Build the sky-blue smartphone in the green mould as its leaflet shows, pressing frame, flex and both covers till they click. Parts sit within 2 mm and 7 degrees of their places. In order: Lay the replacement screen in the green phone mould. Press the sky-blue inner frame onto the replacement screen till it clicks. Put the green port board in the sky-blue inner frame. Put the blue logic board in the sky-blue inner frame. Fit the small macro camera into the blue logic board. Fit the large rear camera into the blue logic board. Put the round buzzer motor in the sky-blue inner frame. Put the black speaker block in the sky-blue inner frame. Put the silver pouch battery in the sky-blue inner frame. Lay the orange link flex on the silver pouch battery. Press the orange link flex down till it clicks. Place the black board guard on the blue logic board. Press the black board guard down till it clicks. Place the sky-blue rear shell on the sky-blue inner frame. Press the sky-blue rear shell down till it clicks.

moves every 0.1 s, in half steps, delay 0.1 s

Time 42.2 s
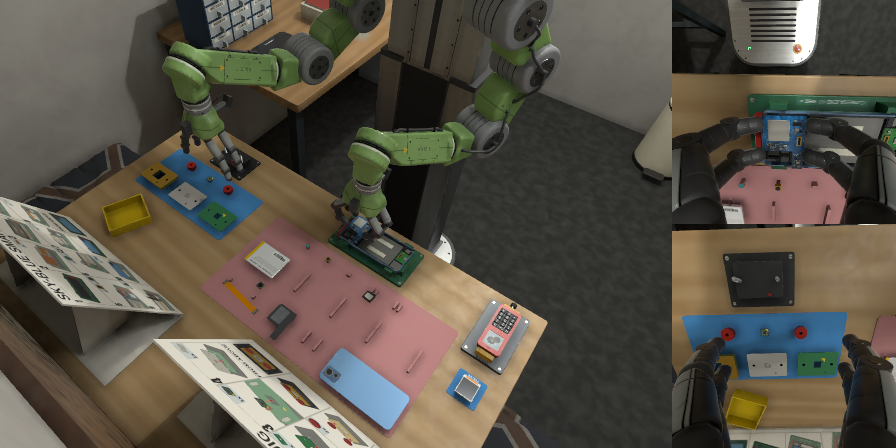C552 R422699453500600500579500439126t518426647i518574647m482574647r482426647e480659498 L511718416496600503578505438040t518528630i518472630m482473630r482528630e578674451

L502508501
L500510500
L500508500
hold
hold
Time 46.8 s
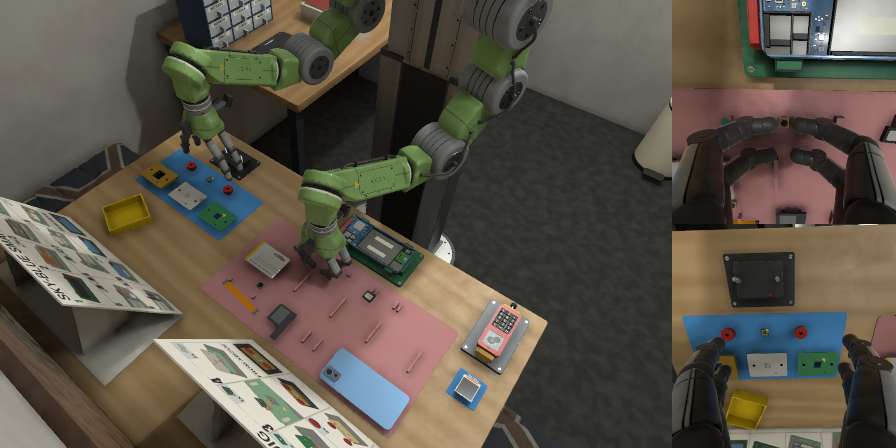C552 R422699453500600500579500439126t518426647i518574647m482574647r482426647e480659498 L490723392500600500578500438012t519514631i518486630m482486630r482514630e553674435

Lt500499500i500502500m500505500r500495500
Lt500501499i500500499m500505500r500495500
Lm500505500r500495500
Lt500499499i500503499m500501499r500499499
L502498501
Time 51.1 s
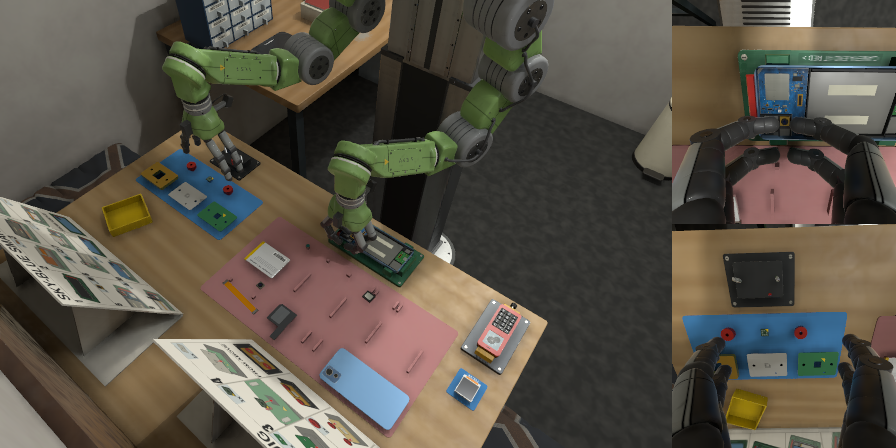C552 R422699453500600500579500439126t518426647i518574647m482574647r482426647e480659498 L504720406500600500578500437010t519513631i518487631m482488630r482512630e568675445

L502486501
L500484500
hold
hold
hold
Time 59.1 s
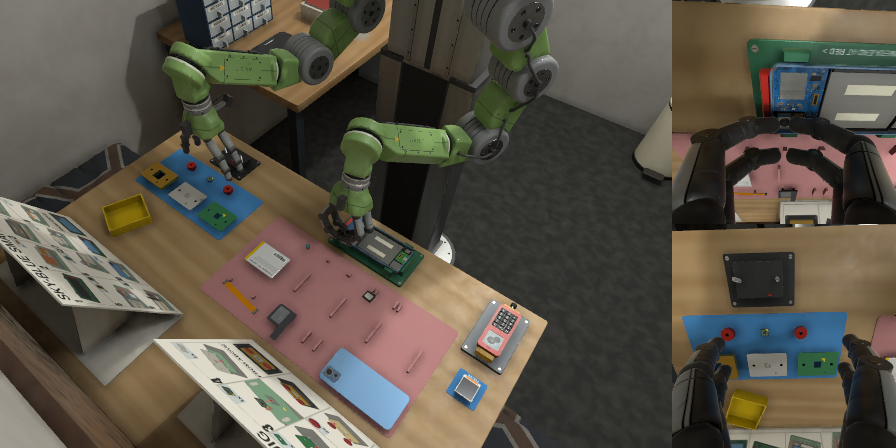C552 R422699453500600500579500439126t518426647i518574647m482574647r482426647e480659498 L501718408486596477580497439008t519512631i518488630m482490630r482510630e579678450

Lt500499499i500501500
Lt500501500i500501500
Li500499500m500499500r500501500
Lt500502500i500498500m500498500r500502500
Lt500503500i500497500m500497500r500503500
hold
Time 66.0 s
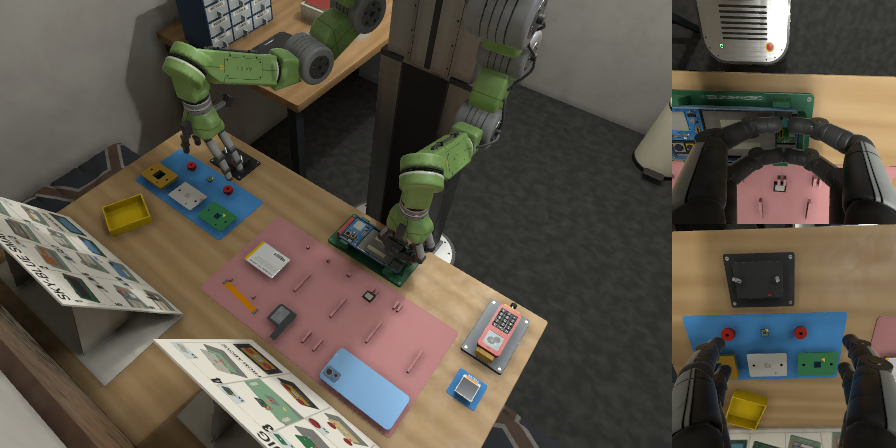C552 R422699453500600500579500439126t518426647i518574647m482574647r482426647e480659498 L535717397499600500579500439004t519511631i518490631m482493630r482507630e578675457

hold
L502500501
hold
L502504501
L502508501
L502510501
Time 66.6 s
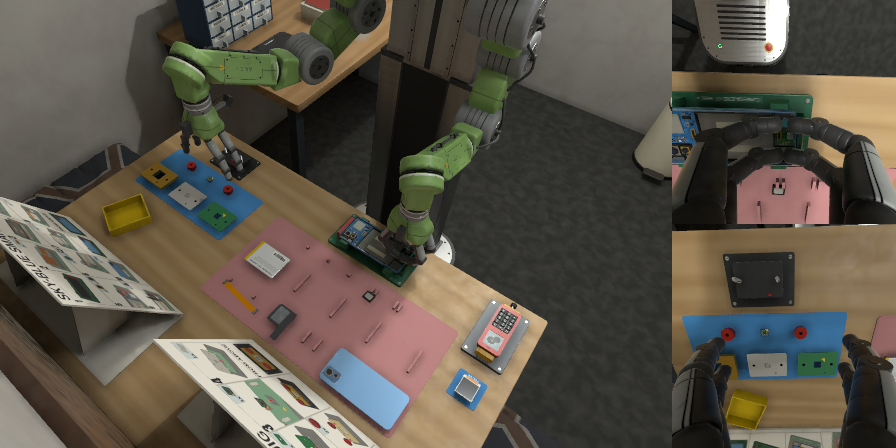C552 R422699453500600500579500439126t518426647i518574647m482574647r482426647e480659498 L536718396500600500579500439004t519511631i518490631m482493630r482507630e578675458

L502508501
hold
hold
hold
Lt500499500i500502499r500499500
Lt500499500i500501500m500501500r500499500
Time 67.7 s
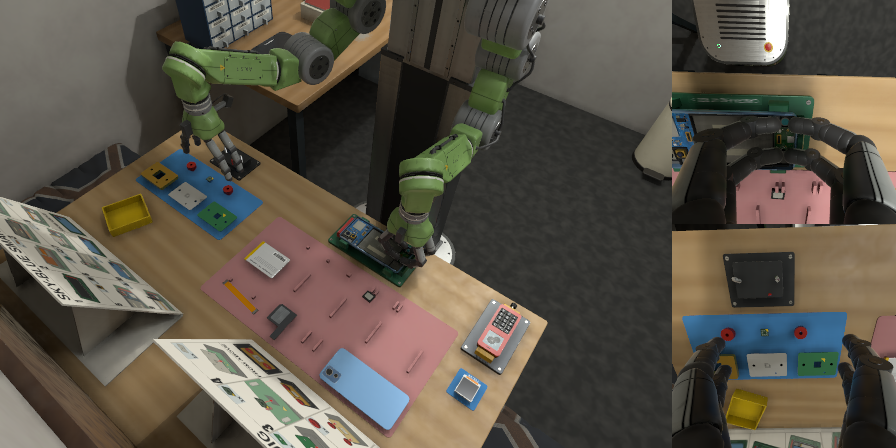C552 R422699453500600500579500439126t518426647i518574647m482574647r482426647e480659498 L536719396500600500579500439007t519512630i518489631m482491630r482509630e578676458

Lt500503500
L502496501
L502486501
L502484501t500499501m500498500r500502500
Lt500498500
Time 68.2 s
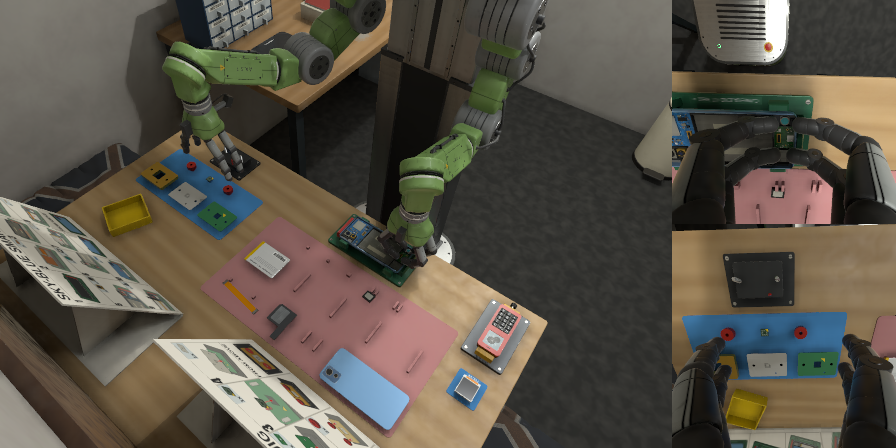C552 R422699453500600500579500439126t518426647i518574647m482574647r482426647e480659498 L536718396500600500579500439013t519515630i518487631m482489630r482511630e578675458

hold
hold
L485488484500502500500t500505500i500495499m500494500r500506500
L470480466500504500500t500507500i500493499m500492500r500508500
L451482444500506500500i500494500
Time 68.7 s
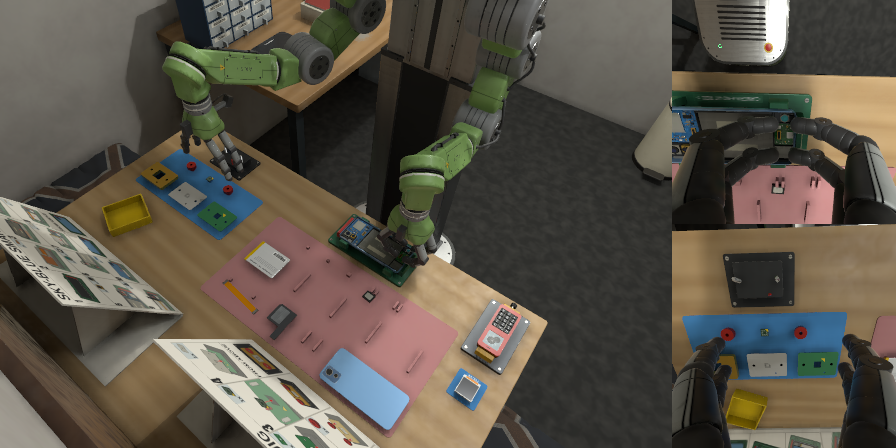C552 R422699453500600500579500439126t518426647i518574647m482574647r482426647e480659498 L536717396500600500579500439011t519514630i518487631m482487630r482513630e577675456

L442494431500508500500
L438504429500510500500
L447512438500508500500
L465522457499504502500
L479528475
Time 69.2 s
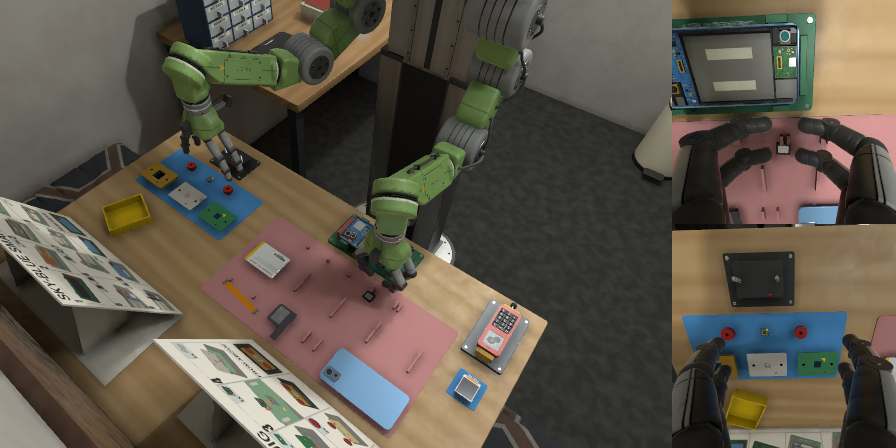C552 R422699453500600500579500439126t518426647i518574647m482574647r482426647e480659498 L522716381501600501575500434024t519521630i518480631m482480630r482520630e565674439

L493520492497502501500
L498506499
hold
hold
L500510500
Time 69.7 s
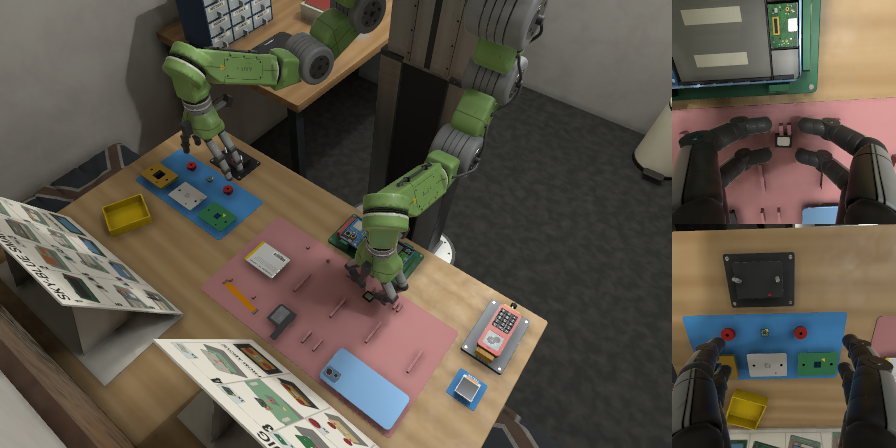C552 R422699453500600500579500439126t518426647i518574647m482574647r482426647e480659498 L518720376501600500574500432025t519521630i518480631m482480630r482520630e562676436

L500518500499502502500
L502520501
L502518501
L502512501500500500500
L502508501
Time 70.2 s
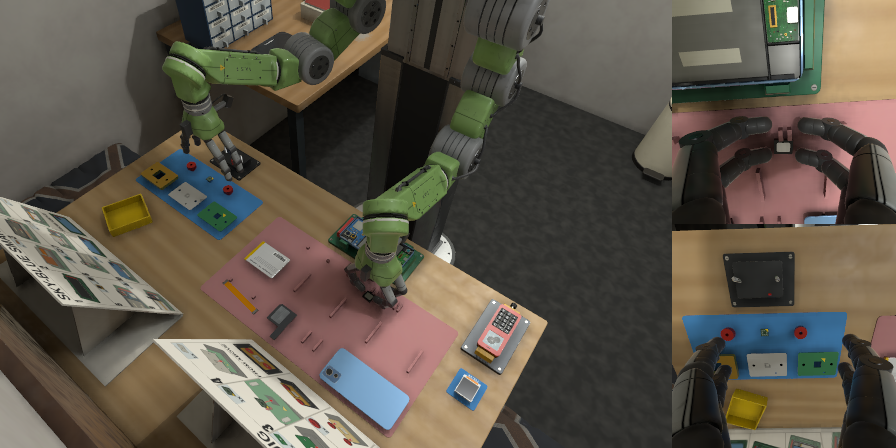C552 R422699453500600500579500439126t518426647i518574647m482574647r482426647e480659498 L518723376500600500573500432025t519521630i518480631m482480630r482520630e563677437

hold
hold
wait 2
Lt500496500i500503500m500503500r500497500
Lt500494500i500505500m500505500r500495500
hold
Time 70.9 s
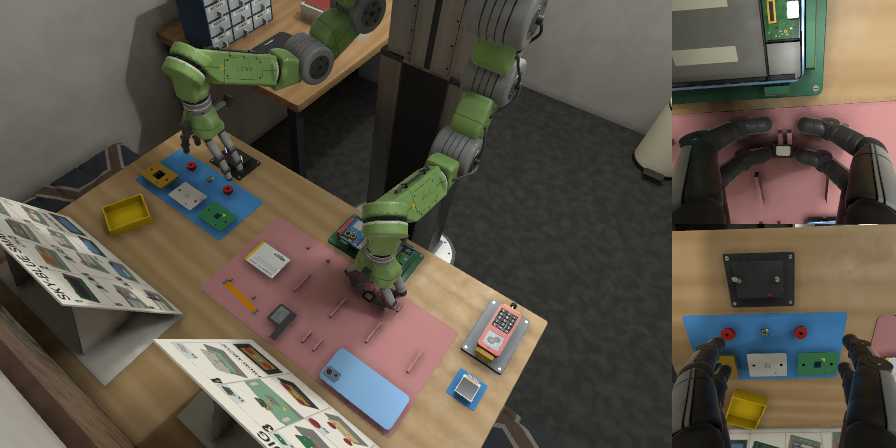C552 R422699453500600500579500439126t518426647i518574647m482574647r482426647e480659498 L518725376500600500573500432024t519521630i518480631m482480630r482520630e563677437

Lt500500499i500502499m500501499r500499499
Lt500501499i500501499m500501499r500499499
Lt500501500i500501499
Lm500501500r500499500
hold
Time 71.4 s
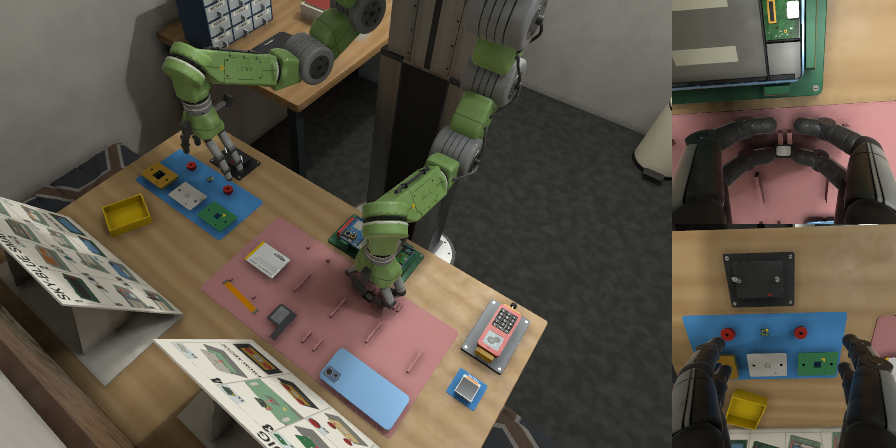C552 R422699453500600500579500439126t518426647i518574647m482574647r482426647e480659498 L518725376500600500573500432016t519516630i518485630m482484630r482517630e563677437

hold
Lt500499500
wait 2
L501498503
L501492503
L502486501
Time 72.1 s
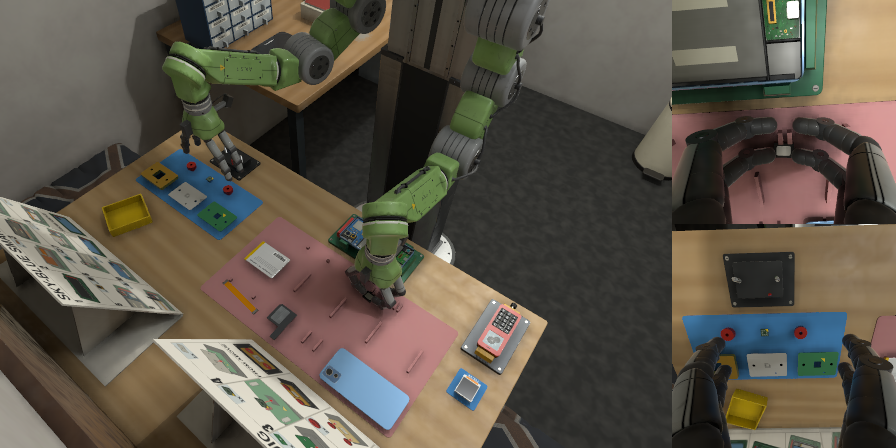C552 R422699453500600500579500439126t518426647i518574647m482574647r482426647e480659498 L518725376500600500573500432014t519516630i518485630m482484630r482516630e563677437

L502480501i500501500m500502500r500498500
L502478501
hold
L502494501
hold
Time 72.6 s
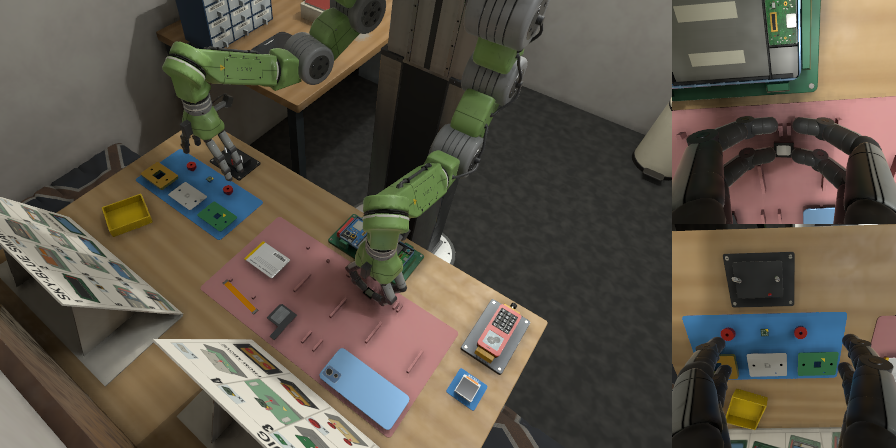C552 R422699453500600500579500439126t518426647i518574647m482574647r482426647e480659498 L518721376500600500573500432014t519516630i518486630m482484631r482516631e563676436

hold
L503496504
L508482511500498500500
L517468521
L536468541500494500500
L554476558500490500500
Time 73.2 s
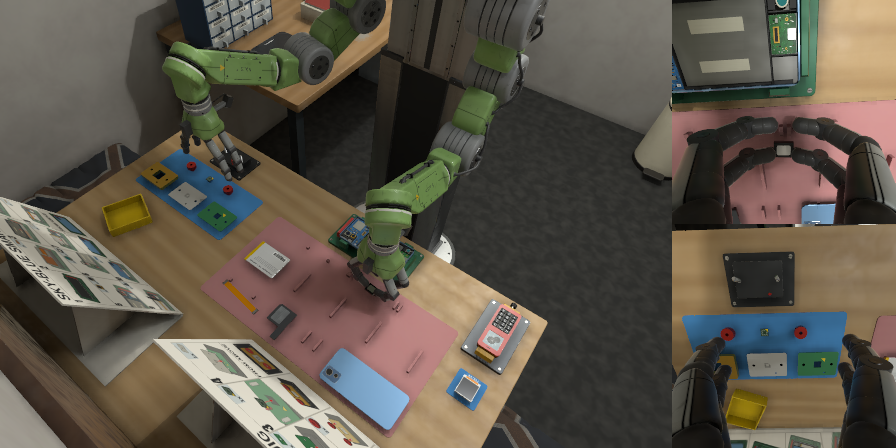C552 R422699453500600500579500439126t518426647i518574647m482574647r482426647e480659498 L519718377500600500574500432013t519516630i518486630m482484631r482516631e564675438

L561488568500490500500
L555498563501492498500
L541512545503494499500
L525520527503496499500
L510516511
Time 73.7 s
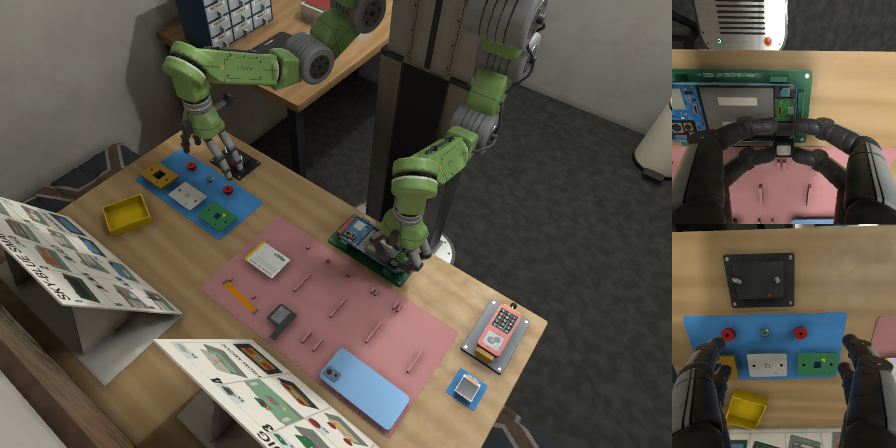C552 R422698453500600500579500439126t518426647i518574647m482574647r482426647e480659498 L532715392500600500578500438013t519516630i518486630m482484631r482516631e575673453

hold
L502500501
hold
hold
L501504503
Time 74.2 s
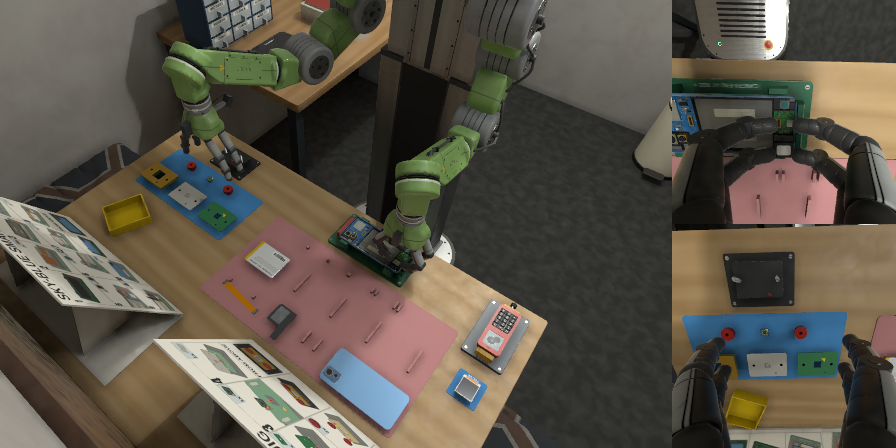C552 R422699453500600500579500439126t518426647i518574647m482574647r482426647e480659498 L533717393500600500579500438013t519516630i518486630m482484631r482516631e576674454

L501508503
L502510501
L502508501
hold
hold
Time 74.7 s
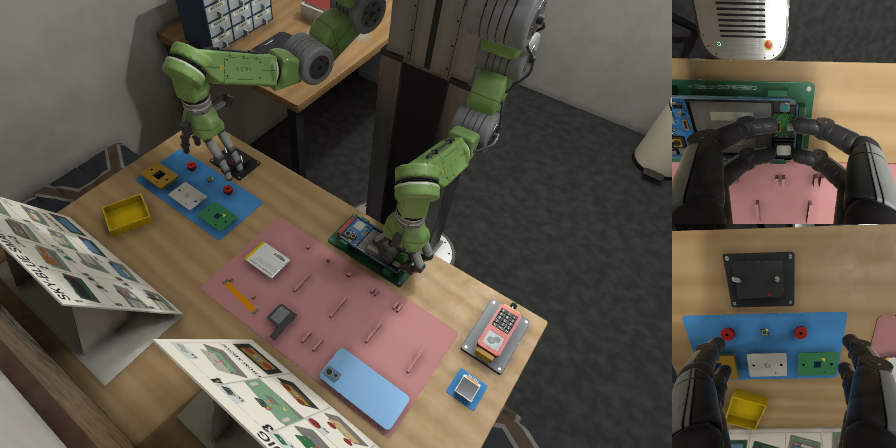C552 R422699453500600500579500439126t518426647i518574647m482574647r482426647e480659498 L533719393500600500579500438013t519516630i518486630m482484631r482516631e576674455

hold
Li500499500m500501499r500499499
Lt500502500i500497500m500499499r500500499
Lt500503501i500495501m500498500r500502500
Lt500503500m500497500r500503500
Lt500502500
hold
L502494501
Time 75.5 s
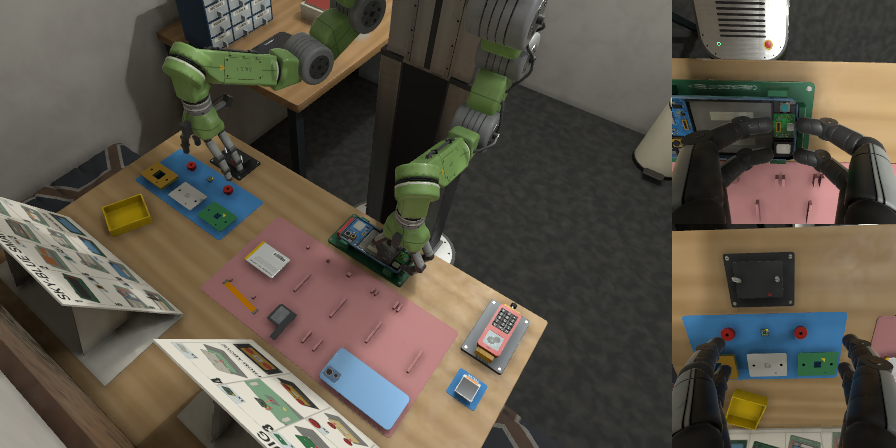C552 R422699453500600500579500439126t518426647i518574647m482574647r482426647e480659498 L533719393500600500579500438021t519519630i518482630m482481630r482519631e576675455

L502486501
L502484501
hold
hold
hold
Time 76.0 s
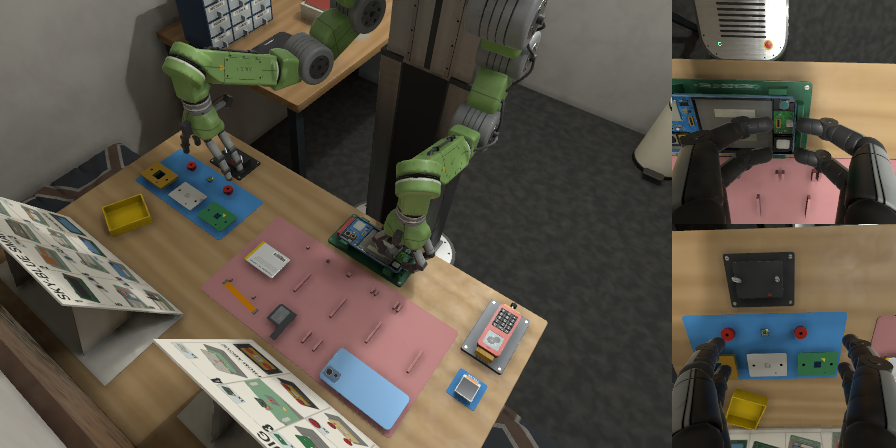C552 R422699453500600500579500439126t518426647i518574647m482574647r482426647e480659498 L533717393500600500579500438022t519519630i518481630m482481631r482519631e576674454

L479484503500486500500t500505500i500494500m500495500r500505500
L454470503500470500500t500511500i500489500m500490500r500511500
L423474504500454500500t500515504i500484505m500485505r500515505
L403486504499442502500t500514508i500485508m500485508r500514508
Re500498500 L390496504499434502500e450490450
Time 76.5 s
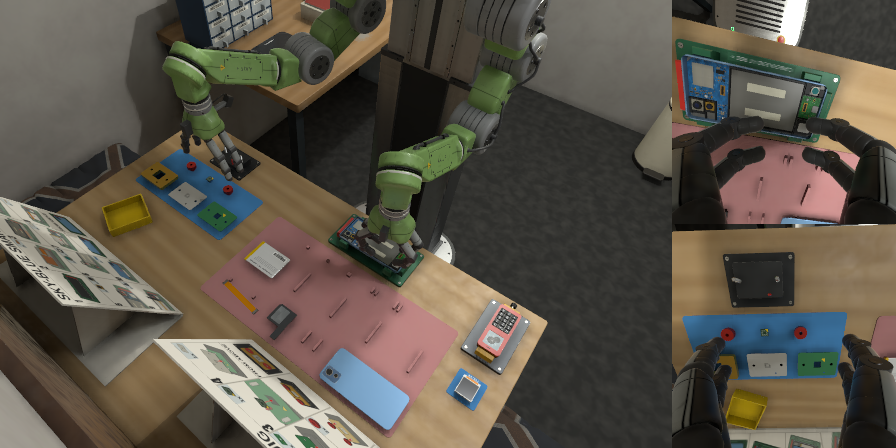C552 R422699453500600500579500439126t518426647i518574647m482574647r482426647e480659498 L522713394501600500591500458046t519531633i518469633m482469633r482531633e573671450

L388498503499432502500i500496503e440488450
L386498504499432502500m500499501e433486453
L387498505499432502500
L387498505499432502500
L388498503499432502500
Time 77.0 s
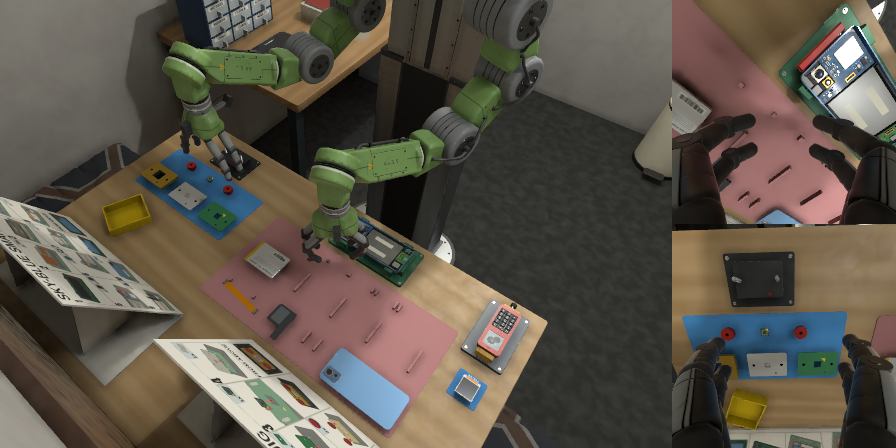C552 R422699453500600500579500439126t518426647i518574647m482574647r482426647e480659498 L496713394501600500599499511059t519537638i518462638m482462639r482537639e557667438

L388498503498432504500
L390500504498432504500
L396504505498436504500
L408510503500444504500
L433522502500460504500
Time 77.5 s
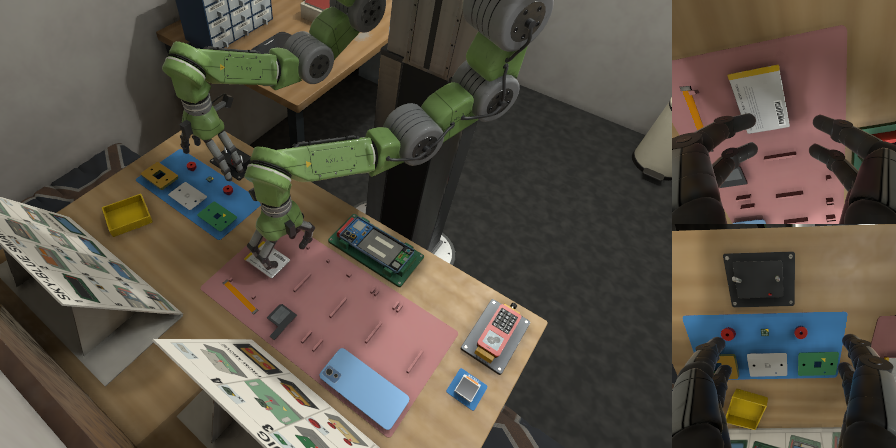C552 R422699453500600500579500439126t518426647i518574647m482574647r482426647e480659498 L466713395502600500573499568059t519538638i518462638m482462639r482537639e536659430

L461528499498476504500
L485522500
L498508499499496502500
hold
hold
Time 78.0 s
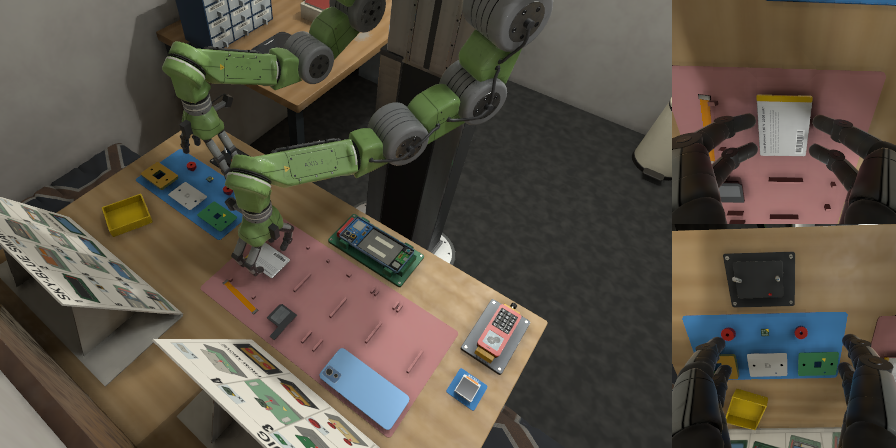C552 R422699453500600500579500439126t518426647i518574647m482574647r482426647e480659498 L458718395501600500561499579059t519538638i518462638m482462639r482537639e528657428

L503508499
L503516499
L503518499
L502512501
L502506501
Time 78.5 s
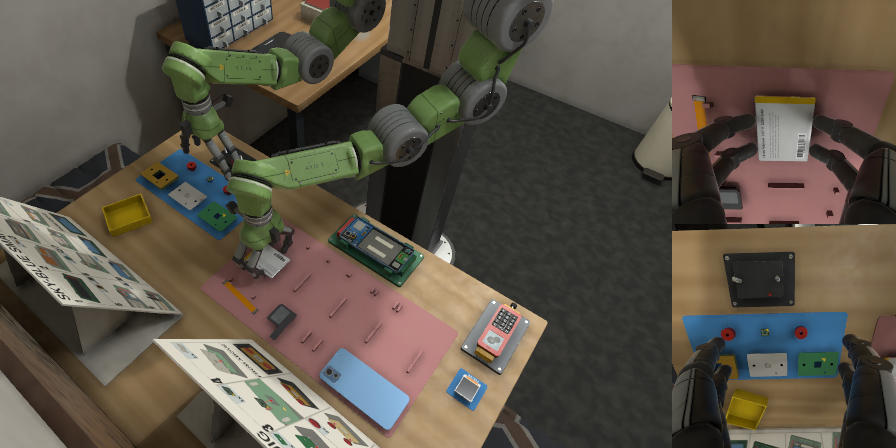C552 R422699453500600500579500439126t518426647i518574647m482574647r482426647e480659498 L458721395500600500561500579059t519538638i518462638m482462639r482537639e528657427

hold
hold
Li500505493m500505493r500501500
L502502501
Li500502499m500502498r500499500
Lt500496499i500502503m500502503r500494499
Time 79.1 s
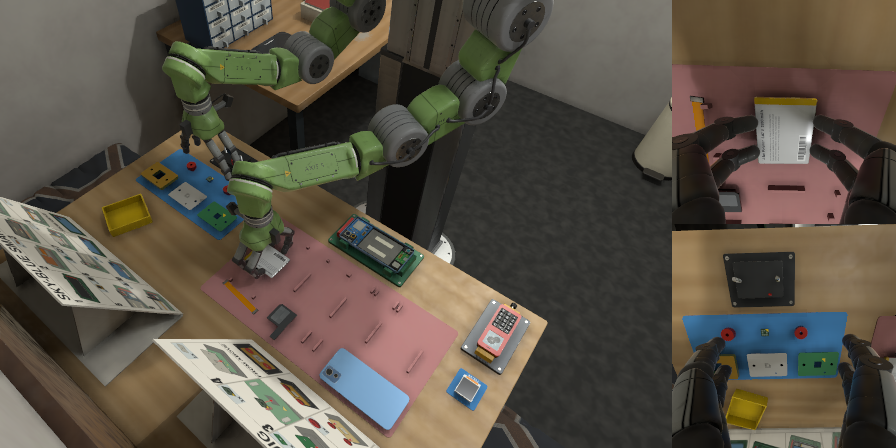C552 R422699453500600500579500439126t518426647i518574647m482574647r482426647e480659498 L458722395500600500561500579056t519538638i518466633m482466633r482538638e528658427

Li500502504m500502504
L504498500t500495498i500504500m500504501r500494498
L504496500i500504499m500504499
L503494499
L502488501m500503499
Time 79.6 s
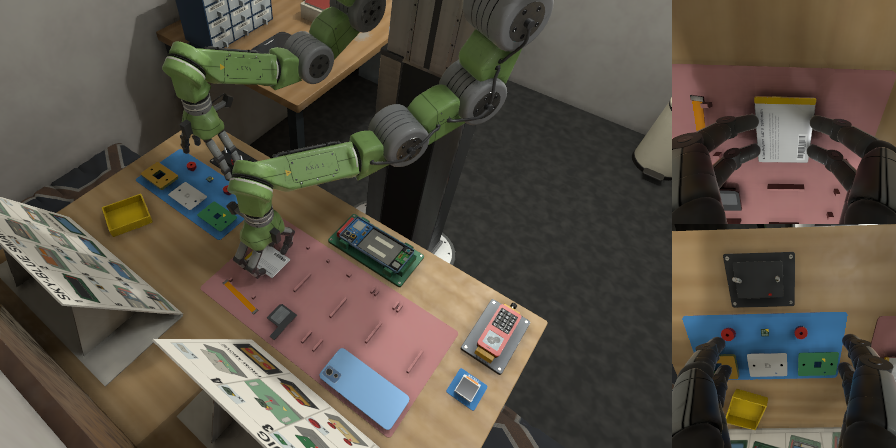C552 R422699453500600500579500439126t518426647i518574647m482574647r482426647e480659498 L458721395500600500561500579052t519534637i518466636m482466636r482535637e528658427

L502484501i500503499
L502488501
hold
hold
L502498501
L504494500
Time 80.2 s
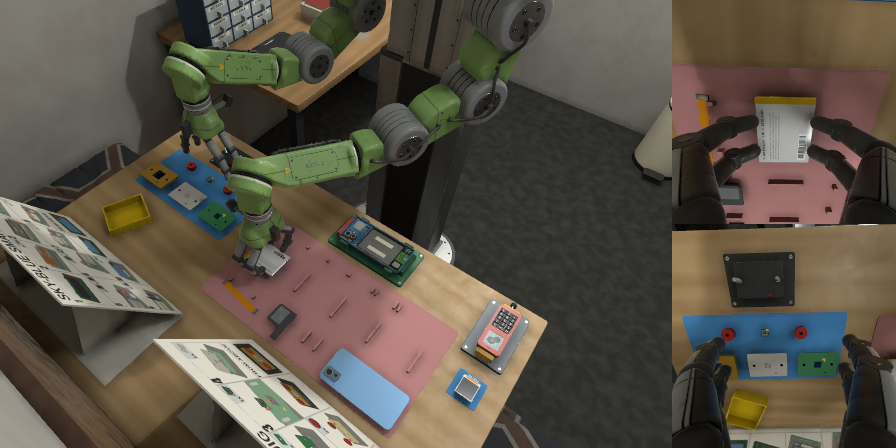C552 R422699453500600500579500439126t518426647i518574647m482574647r482426647e480659498 L458719395500600500561500579053t519535637i518466636m482466636r482535637e528657427

L513482501e510504502
L527470504e520506505
L554468507
L577474510
L598488513
